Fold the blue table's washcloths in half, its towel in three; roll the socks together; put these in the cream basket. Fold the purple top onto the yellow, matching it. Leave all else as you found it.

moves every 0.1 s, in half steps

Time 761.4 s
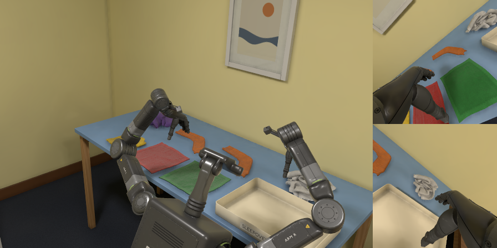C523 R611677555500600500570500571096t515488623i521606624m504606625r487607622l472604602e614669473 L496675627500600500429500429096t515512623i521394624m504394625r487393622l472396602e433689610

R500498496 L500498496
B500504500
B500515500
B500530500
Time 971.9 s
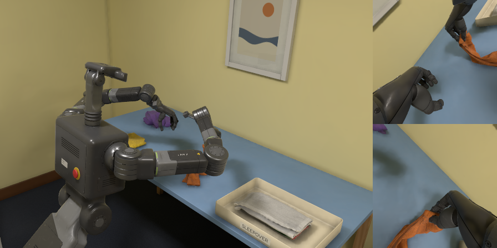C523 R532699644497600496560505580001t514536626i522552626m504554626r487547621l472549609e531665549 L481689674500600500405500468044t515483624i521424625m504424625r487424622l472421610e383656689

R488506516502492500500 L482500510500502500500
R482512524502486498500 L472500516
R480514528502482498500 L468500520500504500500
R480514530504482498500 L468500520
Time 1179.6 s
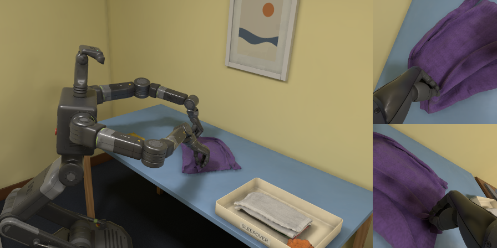C523 R525726649500600500598500520000t514537625i520550626m502548626r488547622l472549609e471671570 L513723714454588491413453483000t514458626i518444627m503450627r488453622l473451609e439655738

hold
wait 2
Rt505532485
Rt504522490i500490495m502497497r500504500l499505501
Rt502502498i501509501m502510500r499514501l499515501
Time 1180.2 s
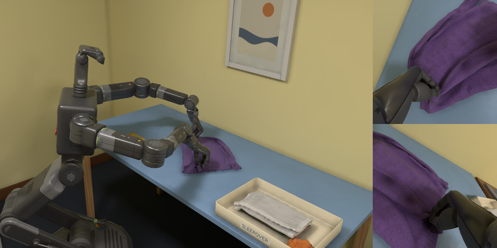C523 R526727650500600500598500520000t514537625i521550625m502549626r488547622l472550609e471671571 L513723714454588491413453483000t514458626i518444627m503450627r488453622l473451609e439655738

Rt501489500i500517501m500520501r499521501l500521500
Rt500485501i499519500m501516500r500516500l501518500
Rt500485501i499514499m501512499r501507499l501510499
Rt500493500i500506499m501506499r501505499l501504499
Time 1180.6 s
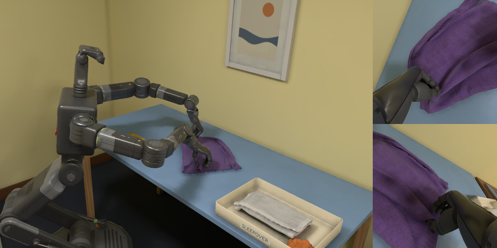C523 R526727650500600500598500520028t515525625i521569626m504567626r487567622l472571610e471671571 L513723714454588491413453483000t514458626i518444627m503450627r488453622l473451609e439655738

Rt500498500i500501500m500503500
Rm500501500
Rt500501500
hold
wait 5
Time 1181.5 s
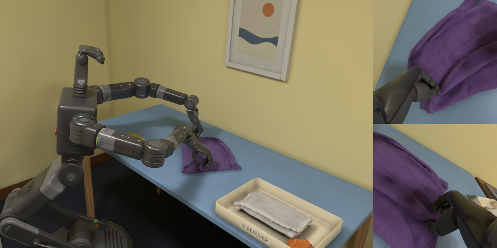C523 R526727650500600500598500520031t515524624i521570626m504570625r488570621l472572609e471671571 L513723714454588491413453483000t514458626i518444627m503450627r488453622l473451609e439655738

R496474500t500497500i500502500m500503500r500503500l500503500
R496452500
R494446498t500498500
R490460498
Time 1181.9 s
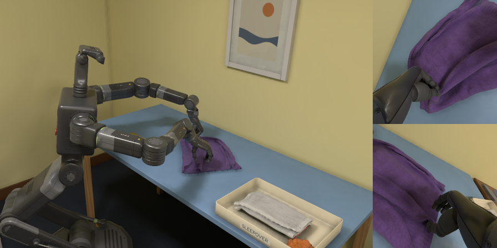C523 R525719649500600500598500520036t515521624i521572626m504573625r488573621l472575609e471668571 L513723714454588491413453483000t514458626i518444627m503450627r488453622l473451609e439655738

R482474496502500498500e498486490
R472486494502500496500e494490480
R462494486502500494500
R454494482500500494500
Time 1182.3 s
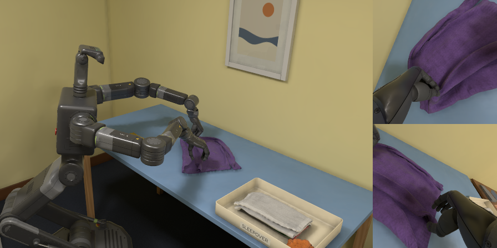C523 R519717648503600501598497519036t515521624i521572626m504573625r488573621l472575609e470666567 L513723714454588491413453483000t514458626i518444627m503450627r488453622l473451609e439655738

R446496480500500494500
R444496480502500494500
R446498482502502494500
R452500484
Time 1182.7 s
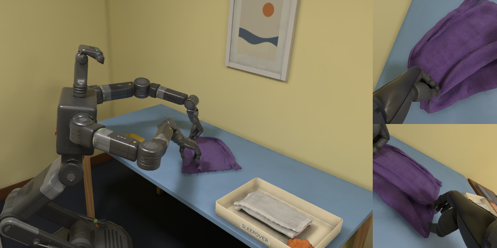C523 R509716644508600502598492519036t515521624i521572626m504573625r488573621l472575609e468668560 L513723714454588491413453483000t514458626i518444627m503450627r488453622l473451609e439655738

R460512486500500498500
R468522486e492506486
R480520492
hold
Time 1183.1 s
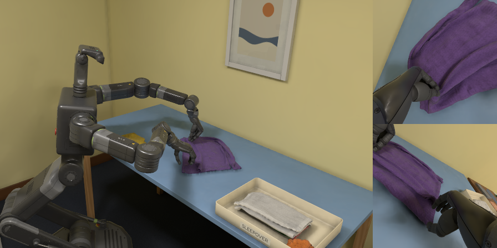C523 R504720642508600502598491519036t515521624i521572626m504573625r488573621l472575609e466669557 L513723714454588491413453483000t514458626i518444627m503450627r488453622l473451609e439655738

hold
hold
R496508500500500498500
R494518500500500496500
R492528500500500494500
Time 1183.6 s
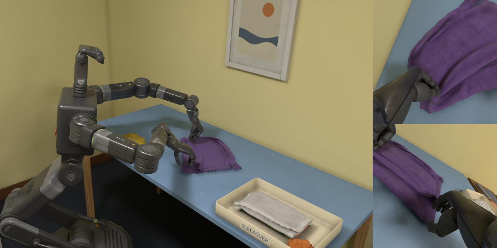C523 R504722642509600502598491519036t515521624i521572626m504573625r488573621l472575609e466670557 L513723714454588491413453483000t514458626i518444627m503450627r488453622l473451609e439655738

R492526500500498494500
R492528502500498494500
R492524500502500494500
R494516500
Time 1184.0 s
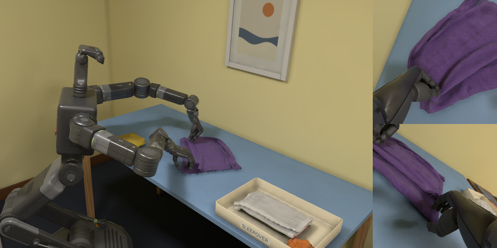C523 R503728642513599502597487519036t515521624i521572626m504573625r488573621l472575609e465674557 L513723714454588491413453483000t514458626i518444627m503450627r488453622l473451609e439655738

hold
hold
hold
Rt500506500i500494500m500495500r500495500l500494500
hold
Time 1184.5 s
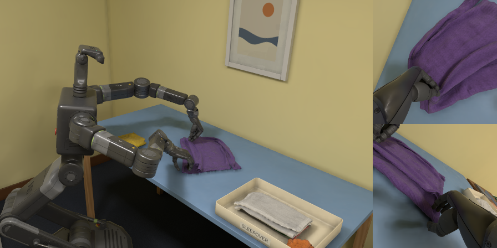C523 R503728642514599503597486519031t515524625i521569626m504570625r488571621l472572609e465674556 L513723714454588491413453483000t514458626i518444627m503450627r488453622l473451609e439655738

Rt500506500i500494500m500495500l500494500
Rt500505500i500494500m500495500r500495500l500495500
Rt500504500i500494500m500495500l500495500
Rt500504500i500494500m500495500r500495500l500495500
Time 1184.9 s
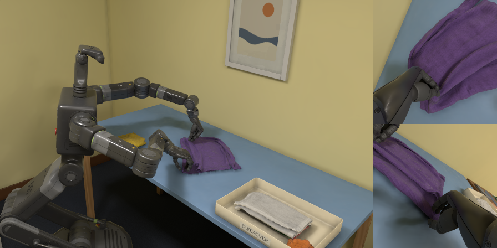C523 R503728642514599503597486519018t515530625i521562626m504564625r488565621l472565609e465674556 L513723714454588491413453483000t514458626i518444627m503450627r488453622l473451609e439655738

Rt500504500i500494500m500495500r500495500l500496500
Rt500505500i500494500m500495500r500495500l500496500
Rt500505500i500493500m500495500r500495500l500496500
Rt500505500i500493500m500495500r500495500l500496500
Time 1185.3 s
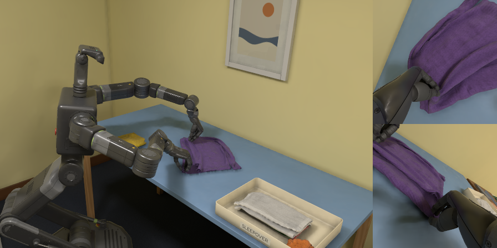C523 R503728642514599503597486519006t515535625i521555626m504558625r488559622l472560609e465674556 L513723714454588491413453483000t514458626i518444627m503450627r488453622l473451609e439655738

Rt500505500i500493499m500495500r500495500l500496500
Rt500505500i500493498m500495500r500495500l500496500
Rt500506500m500495500r500495500l501496500
Rt500508500m500495500r500495500l501495500
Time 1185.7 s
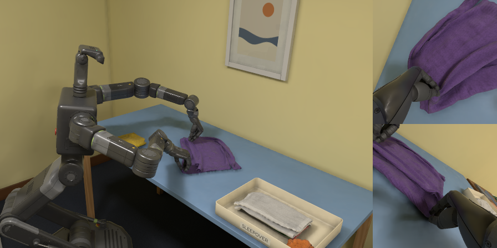C523 R503728642514599503597486519000t515537626i522551626m504552626r488553622l472555609e465674556 L513723714454588491413453483000t514458626i518444627m503450627r488453622l473451609e439655738

Rt500505499i499498499m500494500r500495500l500495500
Rt501509497i499495498m500498499r500495500l500494500
Rt502522492i498488496m501495497l500496500
Rt504533485i498482492m501493495
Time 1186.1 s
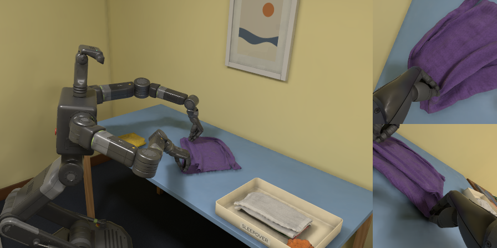C523 R503728642514599503597486519000t514539626i521551626m504551626r488547622l472549609e465674557 L513723714454588491413453483000t514458626i518444627m503450627r488453622l473451609e439655738

Rt505536482i498480491m501491495
hold
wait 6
R508488502498500510500
R516478504494500520500
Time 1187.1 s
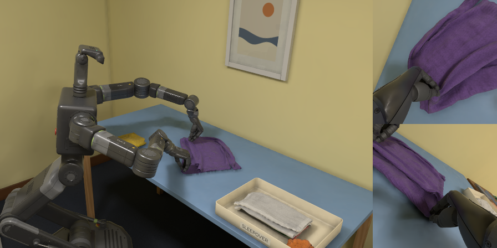C523 R503728642512599502597488519000t514540625i522551626m504551626r488547622l472549609e465674557 L513723714454588491413453483000t514458626i518444627m503450627r488453622l473451609e439655738

R522472506494500526500
R524476508494500528500
R526484506494500528500e516474526
R526490506496500528500
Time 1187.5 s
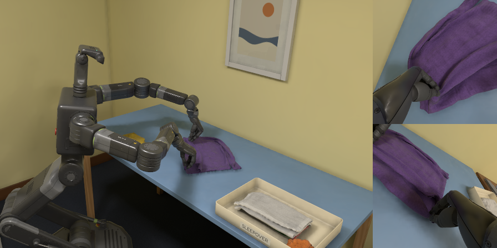C523 R508724643493600498598508519000t514540625i522551626m504551626r488547622l472549609e468669561 L513723714454588491413453483000t514458626i518444627m503450627r488453622l473451609e439655738

R528492506496500528500
R530494508494500528500
R532496506494500526500
R530498506494500526500
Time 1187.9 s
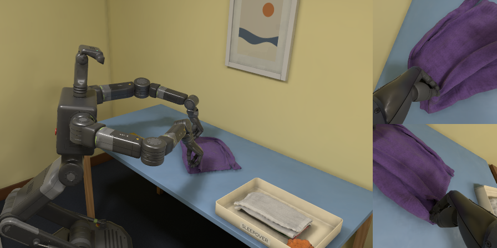C523 R513723644473596494594527519000t514541625i522551626m504551626r488547622l472549609e471667568 L513723714454588491413453483000t514458626i518444627m503450627r488453622l473451609e439655738

R528500506494500528500
R526504506494500528500
R526508506494500528500
R522510506496500526500
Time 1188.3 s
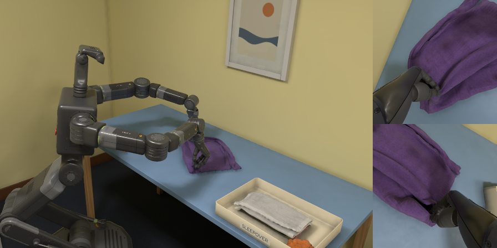C523 R518724645455589491587546517000t514541625i522552626m504551626r488547622l472549609e474667579 L513723714454588491413453483000t514458626i518444627m503450627r488453622l473451609e439655738

R512508504496500518500
hold
hold
hold
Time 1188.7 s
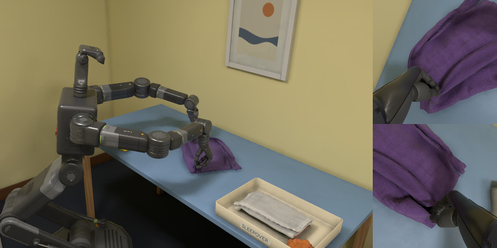C523 R520725645448584489583554517000t514541625i522552626m504551626r488547622l472549609e474668585 L513723714454588491413453483000t514458626i518444627m503450627r488453622l473451609e439655739

hold
R500498498502502492500 L498502500502500492500
R500496498504502486500 L498504500504500486500
R500496498504500482500 L498504502504500480500
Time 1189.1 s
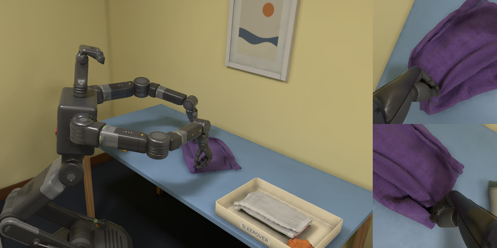C523 R520725645452587490585549517000t515541625i522552626m504551626r488547622l472549609e474668582 L513724714458590492411457482000t514458626i518444627m503450626r488453622l473451609e438655741

R498496500504500482500 L498504500502500482500
L498502500502500488500
R498498500 L498500500
hold
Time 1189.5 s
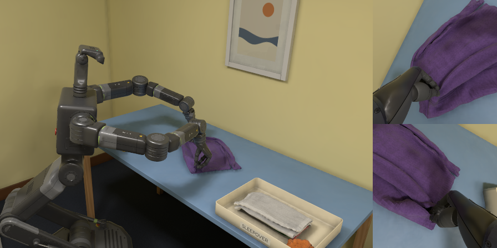C523 R520725645459591492589542517000t514541625i522552626m504551626r488547622l472549609e473668579 L513725714466594494408466482000t514458626i518444627m503450626r488453622l473451609e436654744

hold
hold
Rt504529486i498483493m500493496r500502500l500502501 Lt504467485i501519492m501509495r500498500l499498500
Rt502513494i499499499m500502498r499507500l498507501 Lt503486494i502505498m501498498r500493500l499495500
Rt501493499i500510500m500512500r499517500l499517501 Lt501508499i503491500m501486501r499484500l499484501
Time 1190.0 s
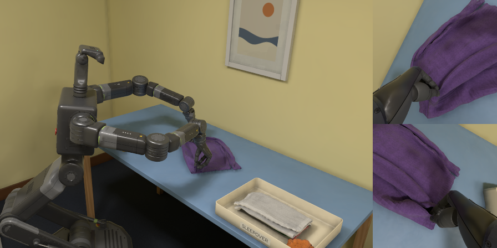C523 R520725645459591492589542517000t512540625i519552626m504552625r488549622l472551610e473668579 L513725714466594494408466482000t514457625i517444627m503449626r488451622l472449609e436654744

Rt502485500i502515500r500521502l500518500 Lt502510498i503489499m501483499r500482500l500482501
Rt503483500i501516498m500514500r501514500 Lt500520499i502488499m501484499l501487500
Rt501489500i501510499m500508500l501506499 Lt500514500i501494499m500493499r501493500l501493499
Rt500497500i500503500m500504500 Lt499507501
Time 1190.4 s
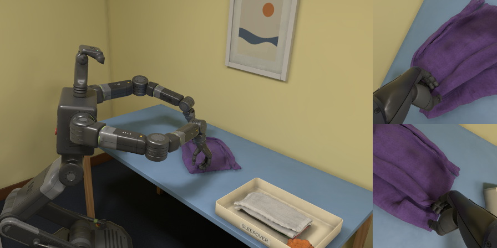C523 R520725645459591492589542517026t515526624i521568625m504567625r488568622l472569610e473668579 L513725714466594494408465482026t515473624i521432625m504432625r488434622l472432609e436654744

Li500501500m500501500
Ri500499500
hold
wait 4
R496496500502500486500e498494484 L498496500502500490500e494490508
